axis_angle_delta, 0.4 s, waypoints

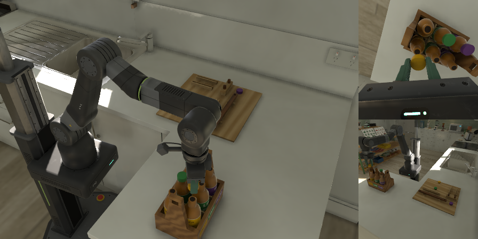R 630 -151 1150, -1 0 -100, -43 90 0, 32. Camera 827 -724 1924, -29 70 -65, 92 39 0

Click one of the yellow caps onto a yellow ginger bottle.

position: 0.0 -0.4 -0.2; rotation: -0.99 -0.11 0.00 0.2; gripper: 0.0
